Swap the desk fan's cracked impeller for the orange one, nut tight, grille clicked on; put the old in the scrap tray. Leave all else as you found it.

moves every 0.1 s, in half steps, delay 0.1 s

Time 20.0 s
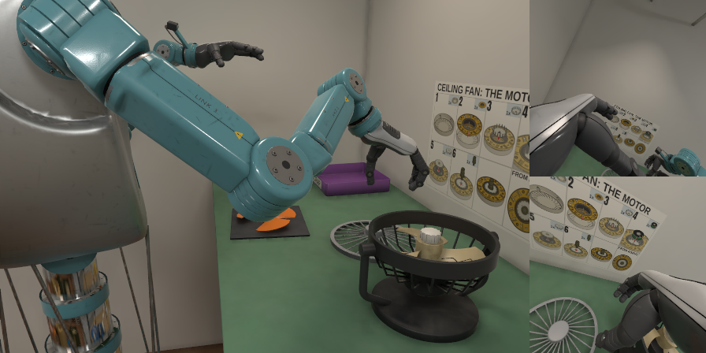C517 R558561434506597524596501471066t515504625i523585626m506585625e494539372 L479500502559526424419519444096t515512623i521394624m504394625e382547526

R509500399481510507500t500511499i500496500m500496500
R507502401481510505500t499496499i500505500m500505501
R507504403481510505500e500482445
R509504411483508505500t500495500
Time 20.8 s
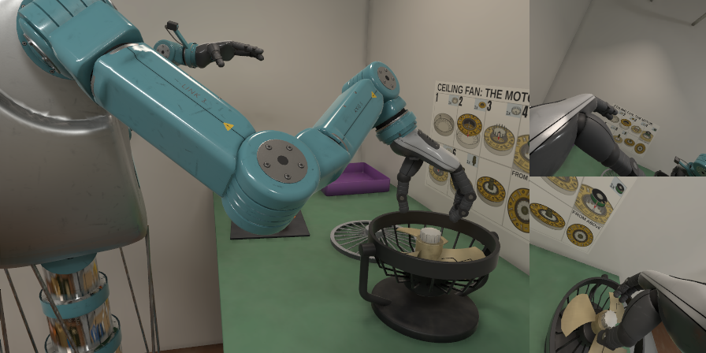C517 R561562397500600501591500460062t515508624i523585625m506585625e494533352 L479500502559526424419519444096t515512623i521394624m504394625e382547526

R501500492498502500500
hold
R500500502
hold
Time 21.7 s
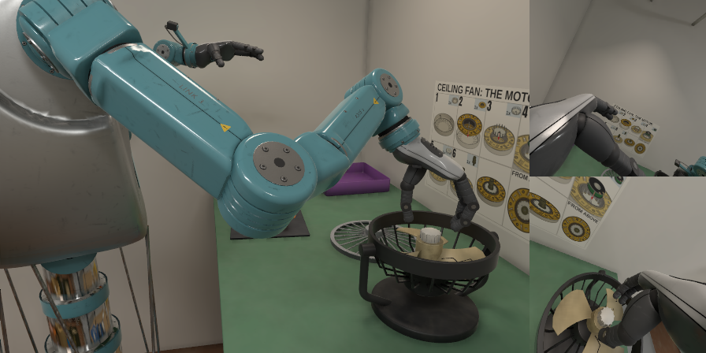C517 R561565395500600500591500459051t515514624i524580625m506580626e493534350 L479500502559526424420519444096t515512623i521394624m504394625e382547526

R500518500t500510500i500490500m500493500
Rt500504500i500495500m500495500
Rt500503500i500497500m500496500
Rt500504499i500498499m500497499
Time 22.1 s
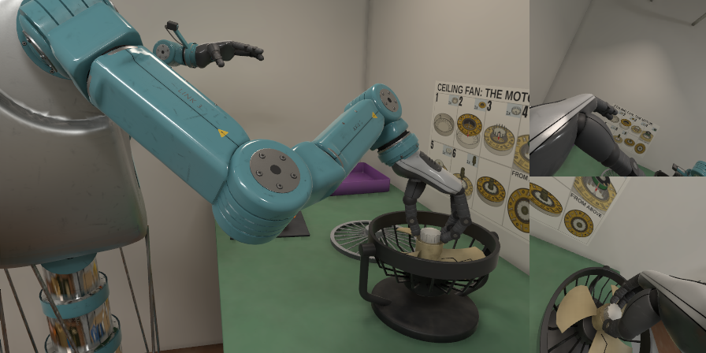C517 R561570395500600500591500459028t515525625i524567625m506568626e491536350 L479500502559526424420519444096t515512623i521394624m504394625e382547526

Rt501511497i499494499m500495498
Rt501514496i499494498m500494497
Rt501514496i499493498m500494497
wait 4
R500498500500494500500
R500498500500468500500
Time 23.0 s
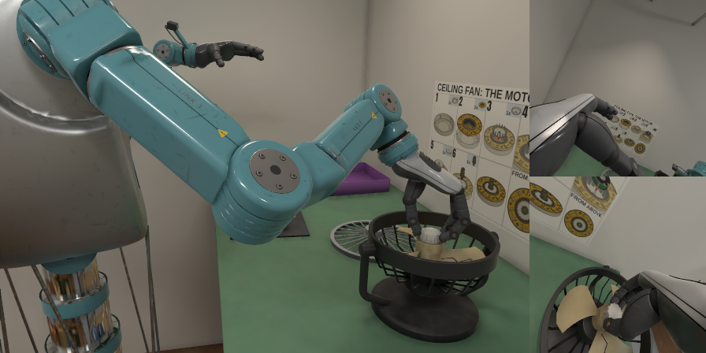C517 R561570395500600500591500459024t516527624i523565625m507567625e491536350 L479500502559526424420519444096t515512623i521394624m504394625e382547526

R502498500500440500500
R500500500500414500500t500515496m499493498e487464427
R500500500500400500500t500517495i499492498m499492498
R500500500500396500500t501520494i499491497m500491497
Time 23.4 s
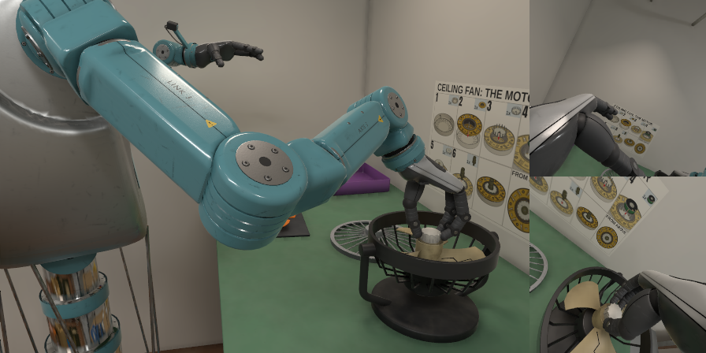C517 R561570395500600499600500506024t516527624i523565625m506566625e489532341 L479500502559526424419519444096t515512623i521394624m504394625e382547526

R502500500502398500500
R502500500502402500500m500492497
R502500500502406500500i499492498
R504500499500406500500
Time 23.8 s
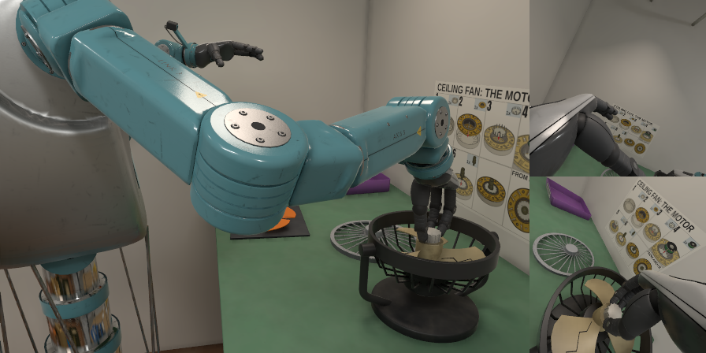C517 R561570395500600499571501570024t516527624i524565624m506566625e489523332 L479500501559526424420519444096t515512623i521394624m504394625e382547526

R504500499500404502500t500519494m500493497
R504500499500400502500t499517495i499492498
R504502501502396500500t498517495m500494498
R502500502502406500500
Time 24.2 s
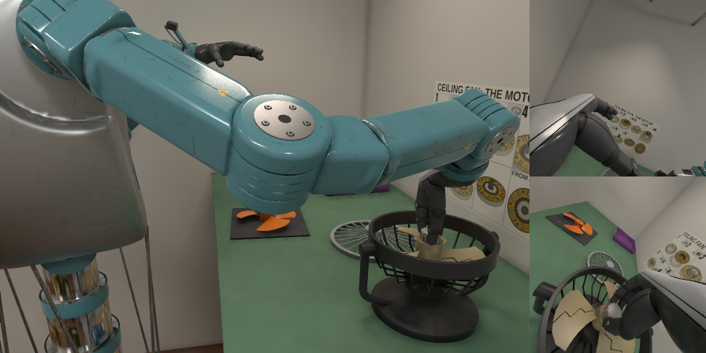C517 R561570394500600499509501600024t517527624i524565625m507566625e496522341 L479500502559526424420519444096t515512623i521394624m504394625e382547526

R503500504500430500500t497516495
R503500504500458500500
R503500504500480500500
hold
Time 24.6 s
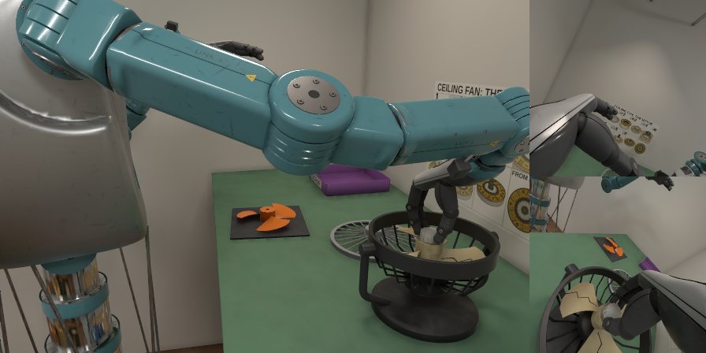C517 R561570394500600501466500594024t517527624i524565625m507566625e504518357 L479500501559526424420519444096t515512623i521394624m504394625e382547526

hold
R503500504500502500500t498512497i499494498m499495498
R503500504500510500500t499505499i500498499m500498499
R503502504500534500500t500499500i500501500m500501500
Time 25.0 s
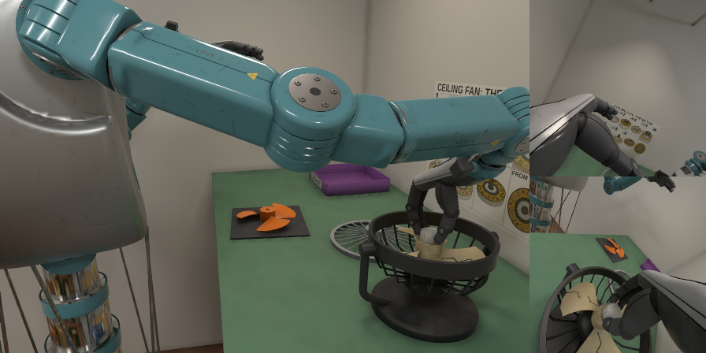C517 R561570394500600500466500594024t517527624i524566625m506566625e505517358 L479500501559526424420519444096t515512623i521394624m504394625e382547526

R503502504500562500500t500499500i500501500
R500502502500586500500t500499500i500502500m500502500e450524403
R498500500500598500500t500499500i500502500m500503500
R496498501502600500500t500498500i500503500m500503500
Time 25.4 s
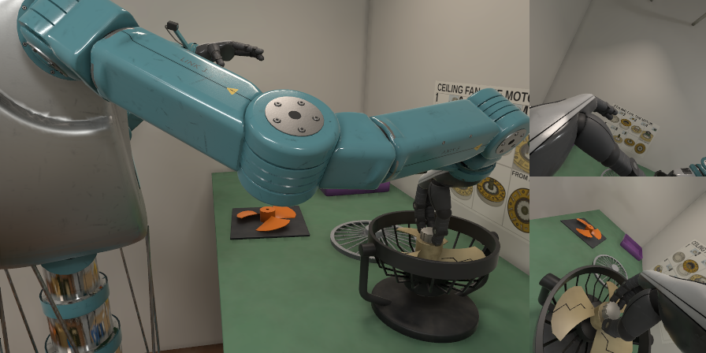C517 R562570394500600498514501599029t516524624i525568625m507568625e498522345 L479500502559526424419519444096t515512623i521394624m504394625e382547526

R497498505502598500500i500502500e460504444
R498500502502596500500m500502500e467520471
R500500502502596500500i499501500
R500500500502598500500
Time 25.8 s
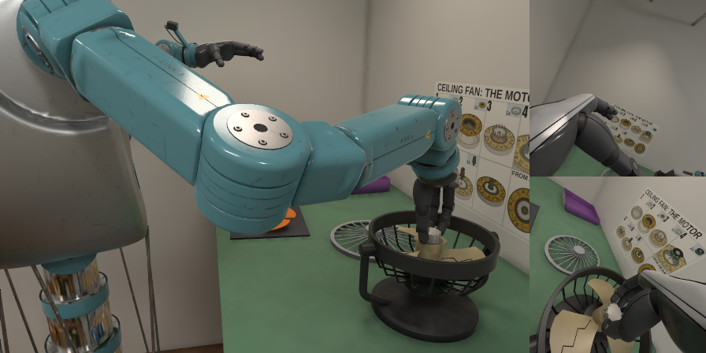C517 R561570395500600499575501566033t516523624i525570625m507571625e490523333 L479500502559526424419519444096t515512623i521394624m504394625e382547526

R500500500502602498500t499500500
R502500500500606500500i500501500
R502500502500606500500t499499500
R500500502498590500500
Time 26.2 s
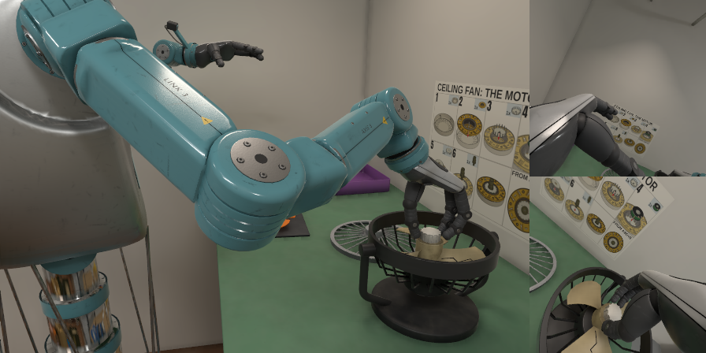C517 R561570395500600500600500498034t516522624i524571625m507572625e489530338 L479500501559526424420519444096t515512623i521394624m504394625e382547526

R498502500498564500500
R498502500498536500500
hold
R500500500
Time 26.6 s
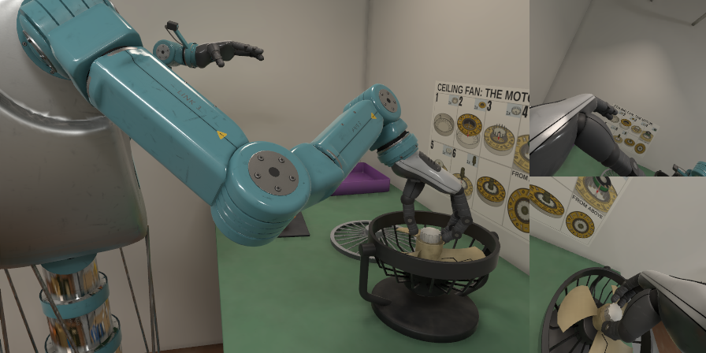C517 R561570395500600500591500459035t515522624i524572625m507572625e491536350 L479500502559526424420519444096t515512623i521394624m504394625e382547526

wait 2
Rt500505500i500496500m500496500
hold
Ri500496500m500496500
R500500500500498500500t500499500i500501500m499500500
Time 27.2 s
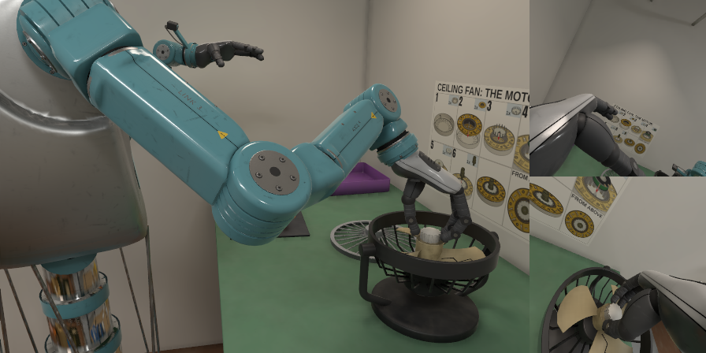C517 R561570395500600500591500459029t516525624i524569625m507569625e491536351 L479500502559526424420519444096t515512623i521394624m504394625e382547526

R500500500500478500500t500511497i499496499m500495498
R500500500500448500500t501517495i499493498m500492497
R500500498500422500500t501515496
R502500498500406500500t501517495i499494498m499491497
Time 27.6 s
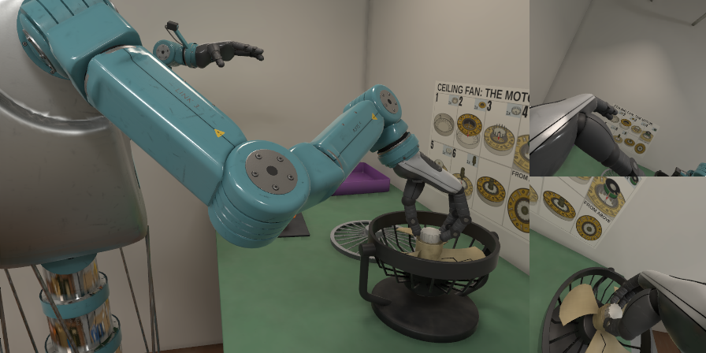C517 R561570395500600499597500476024t516528623i523566624m506568625e490535346 L479500502559526424419519444096t515512623i521394624m504394625e382547526

R502500500500396502500t500520494i499493498m499490497
R502500500502394502500t500523492i499492498m500490496
R502500500502398500500t500525491i499491498m500489496
R504500499502404500500t500527489i499490497m500488495
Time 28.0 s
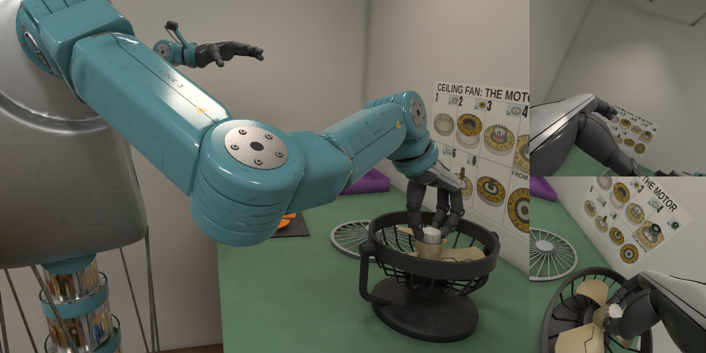C517 R561570395499600499589501546023t517528624i523565624m506567624e488526333 L479500501559526424420519444096t515512623i521394624m504394625e382547526

R504500499502406500500t500527490
R504500499502404500500t499525491i499491497m500489496
R506500501502400500500t499522493i499492498m500491497
R506500501500396500500t498520493i499493498m500492497
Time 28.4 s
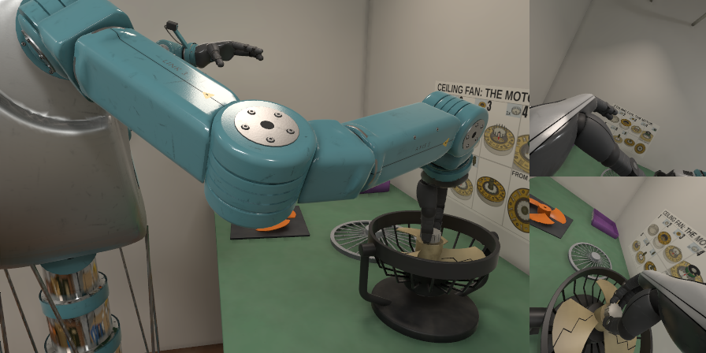C517 R561570394500600499539501592023t518528624i524565624m506566624e492523336 L479500501559526424420519444096t515512623i521394624m504394625e382547526

R505500503500402500500t497518495i499494499m500493498
R505500503502424500500t496516495i499495499
R503500506502452500500t496515495m499494498
R503500506500478500500t496515496
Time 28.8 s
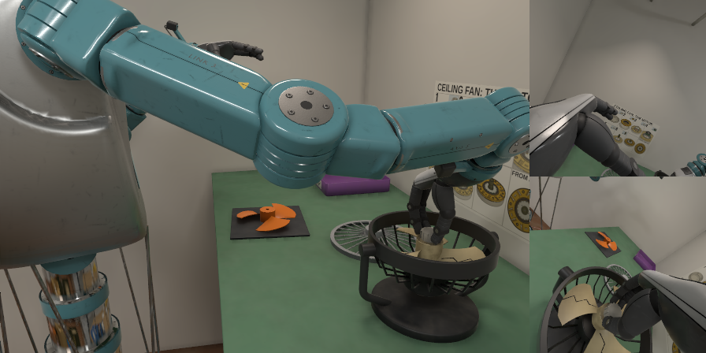C517 R561570394500600500474500597023t518528624i524566625m507567625e503519354 L479500501559526424420519444096t515512623i521394624m504394625e382547526

Rt496516495i499494498
Rt496518494i499493498m500492497
Rt496519494
Rt497512497i499495499m500495499
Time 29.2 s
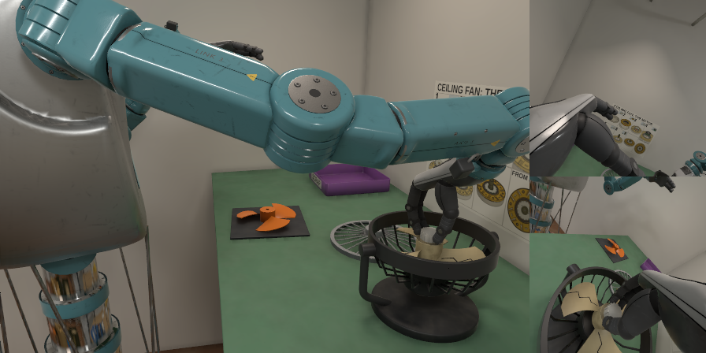C517 R561570394500600500465500594023t518528624i524566625m506567624e505517358 L479499501559526424420519444096t515512623i521394624m504394625e382547526

R503500506500502498500t499503500i500499500m500499500
R503500506500512498500t500499500i500501500m500501500
R503502506500540500500t500499500i500502500m500502500
R502502502500568500500t499499500i500502500m500502500
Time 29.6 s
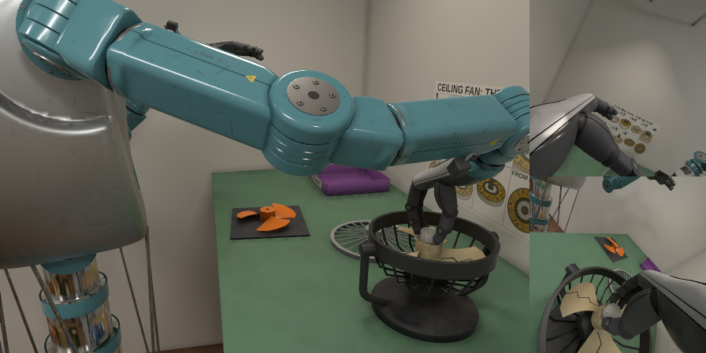C517 R561570394501600500468501595026t519526624i524566625m506567625e504518357 L479500502559526424420519444096t515512623i521394624m504394625e382547526

R500500500500588500500t499499500i500503500m500502500e448522403
R498500500502598500500t500500499i500502500
R496500503504600499500i500501500
R498500502504598499500e459512450
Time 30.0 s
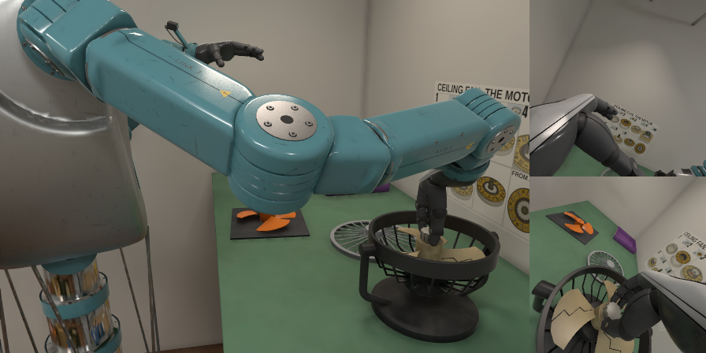C517 R561570394500600498527502596031t518524624i524569625m506570625e495523339 L479500501559526424419519444096t515512623i521394624m504394625e382547526

R498500502502598500500e464534482
R500500500502600500500
R502498500500602500500
R502500500500604500500e498546545
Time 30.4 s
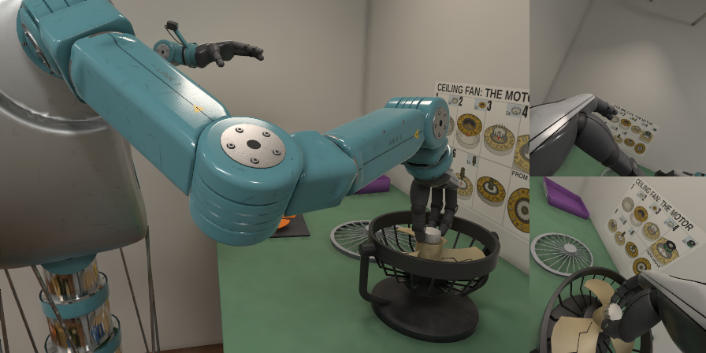C517 R561570395500600499583501555031t518524623i524570625m506570625e487527333 L479500502559526424419519444096t515512623i521394624m504394625e382547526

R502500500500606500500t499499501i500501500m500501500
R500500500500606500500t498499501
R500500502498584500500e520522568
R498500502498554500500t499499500i500501500m500501500
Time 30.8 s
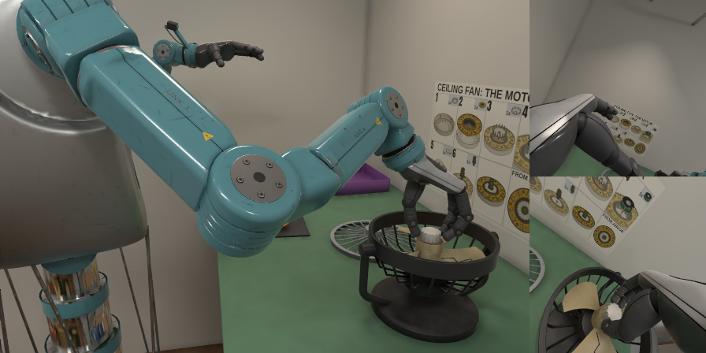C517 R561570394500600501599500483032t517523624i524570625m506571625e488536345 L479500502559526424420519444096t515512623i521394624m504394625e382547526

R500500498498528500500t499499500
hold
R500502500
hold
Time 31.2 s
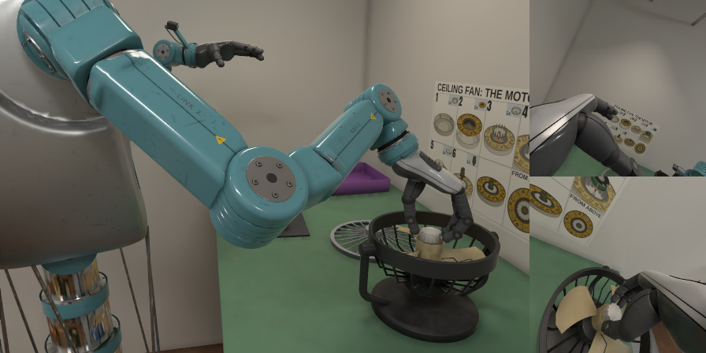C517 R561570395500600500591500459034t516522624i524571625m506571625e490538351 L479500502559526424419519444096t515512623i521394624m504394625e382547526

hold
hold
Rt499505500i500496500m500496500
hold
R500500500500498500500m500496500
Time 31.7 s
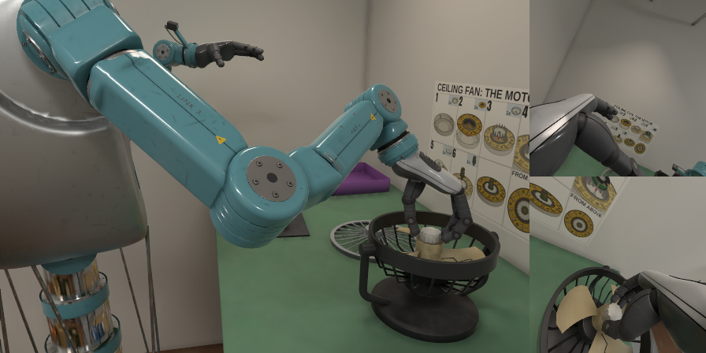C517 R561570395500600500591500459030t515524624i524569625m506569625e490538352 L479500502559526424420519444096t515512623i521394624m504394625e382547526

R500500500500490500500i499500500m500499500
R500500498500466500500t501514496i499495499m500495498
R500500498500438500500t502518494i499493498m500493497
R500500500500416500500t501514496i499495499m500494498
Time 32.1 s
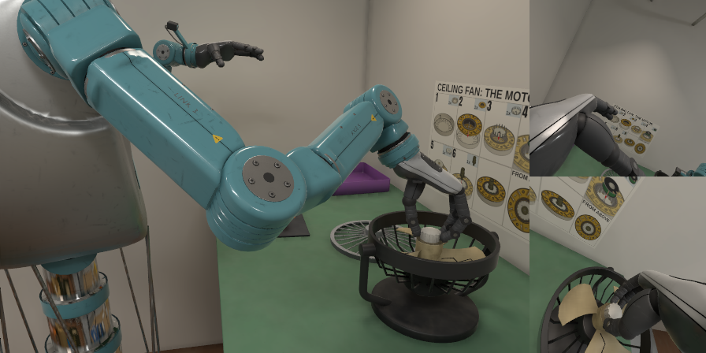C517 R561570395500600500597500475025t516527624i524566625m506568625e490537349 L479500502559526424419519444096t515512623i521394624m504394625e382547526

R502500500500402500500t500515496i499494499m500493498
R502500500500394500500t500518494i499493498m500492497
R502500500502394500500t500521494i499492498m500491497
R502500500502398500500t501523492i499491497m499490496e515454479
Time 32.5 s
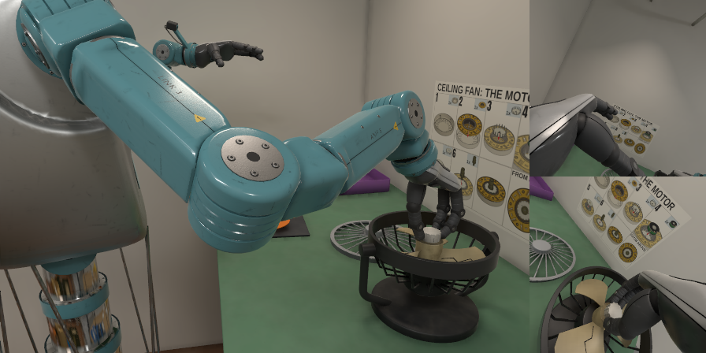C517 R561570394500600498590501544023t516528624i523566625m506567624e487529335 L479500501559526424419519444096t515512623i521394624m504394625e382547526

R502500500502402500500t501524491
R504500499502402500500t501523492
R504500501500400500500t500521493i499492498m500491497
R505502503500396500500
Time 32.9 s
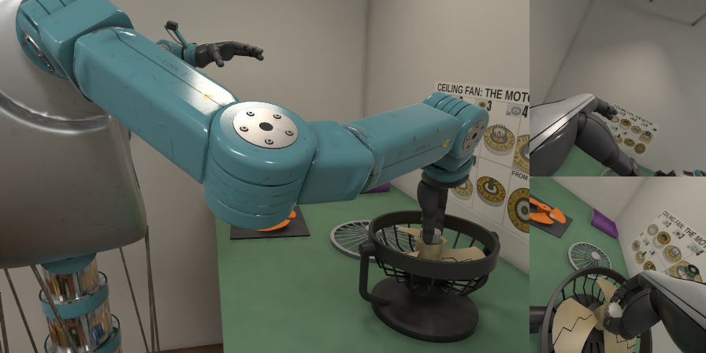C517 R561570394501600499539501592023t517529624i524566624m505567624e491523335 L479500501559526424420519444096t515512623i521394624m504394625e382547526

R505502503500396500500t499519494
R503500504500412502500t498518494i499492498m500493498
R501500504500438502500
R501500504500466500500t497517495i498493498
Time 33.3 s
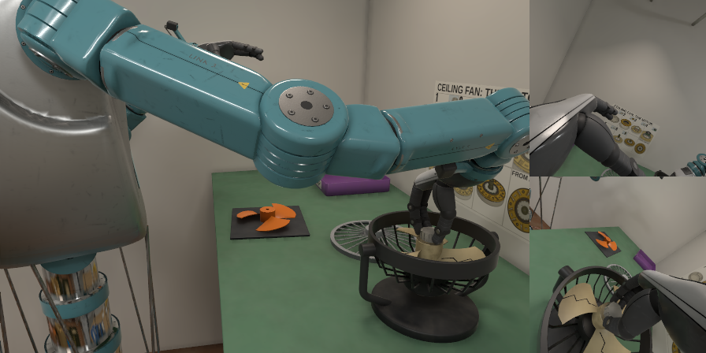C517 R561570394500600500474500597023t517528624i524566625m506567624e502520353 L479500501559526424420519444096t515512623i521394624m504394625e382547526

hold
hold
Ri499493498
Rt498515496m501494498
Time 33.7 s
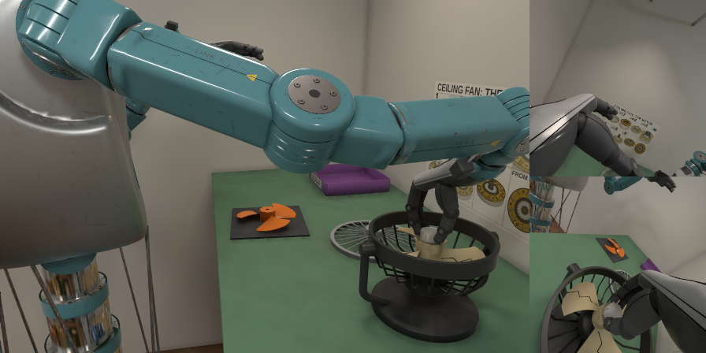C517 R561570394500600500465500594023t516528624i523566625m506567624e505517358 L479499501559526424420519444096t515512623i521394624m504394625e382547526

Rt499507498i500497499m500497499
R503500506500504500500t500500499i500501500m499500500
R503502504500526500500t500499500m499501500
R502502502500554500500t500499500i500502500m500502500e467524427
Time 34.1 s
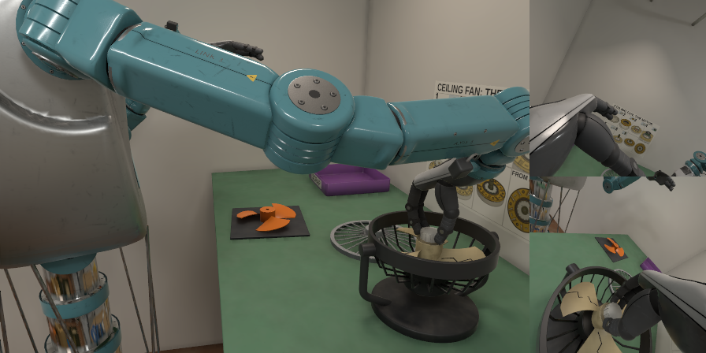C517 R561570394500600500468500595026t517526624i524567625m505567624e505517358 L479500502559526424420519444096t515512623i521394624m504394625e382547526

R500500500500580500500t499499500i500502500m500503500
R498500500500596500500i500502500
R498498502502600500500t500499500m500501500
R496498503504598499500t500498500e456500435
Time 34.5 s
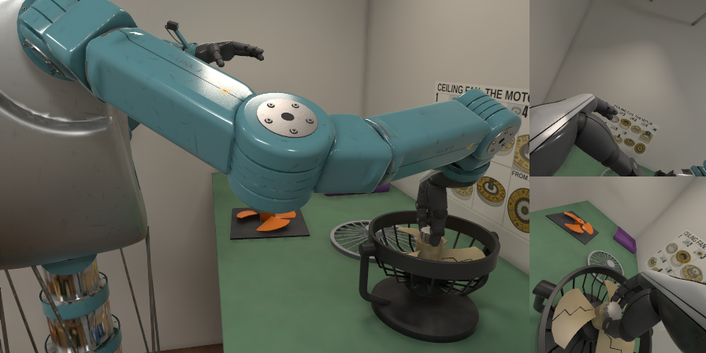C517 R561570394500600498527502596030t516524624i524570625m505570624e496522341 L479500501559526424419519444096t515512623i521394624m504394625e382547526

R498500502502596500500e463516462
R500500502502596500500m500501500
R500500502502598500500m501501500e485530505
R500498500500602498500i500501501m501502501
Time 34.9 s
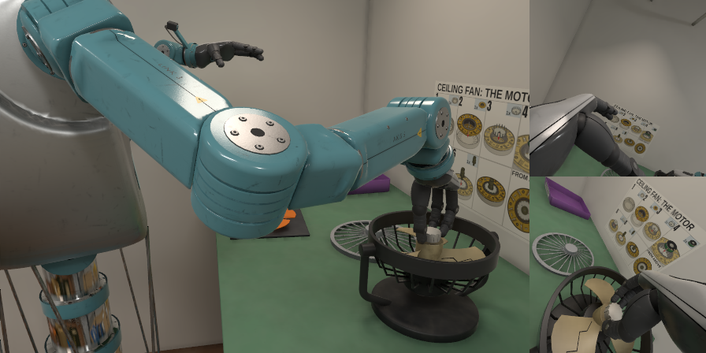C517 R561570395499600499582501557032t516523624i524570625m505570624e489524332 L479500502559526424419519444096t515512623i521394624m504394625e382547526

R500498500500606498500t499499501
R502500500500606500500i500501500
R502500500500596500500
R500500502498572500500
